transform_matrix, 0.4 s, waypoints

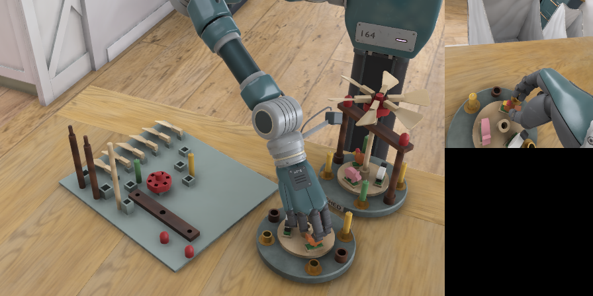R 568 6 96, -12 16 -98, 79 61 0, 22, tips 15 28 124, 24 65 125, 7 65 126, -10 40 66, -21 39 59. Base. Camera 1322 143 869, -72 -32 -62, -40 92 0
matrix: -0.596 0.794 -0.118 0.568 0.778 0.608 0.162 0.006 0.200 0.005 -0.980 0.096; gripper: 0.022; thumb: 0.015 0.028 0.124; index: 0.024 0.065 0.125; middle: 0.007 0.065 0.126; ring: -0.010 0.040 0.066; little: -0.021 0.039 0.059
base: 0.000 0.000 0.000

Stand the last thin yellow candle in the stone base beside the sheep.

matrix: -0.426 0.902 -0.071 0.548 0.890 0.432 0.148 -0.045 0.164 -0.001 -0.986 0.123; gripper: 0.025; thumb: 0.015 0.026 0.124; index: 0.024 0.067 0.125; middle: 0.007 0.067 0.126; ring: -0.010 0.041 0.066
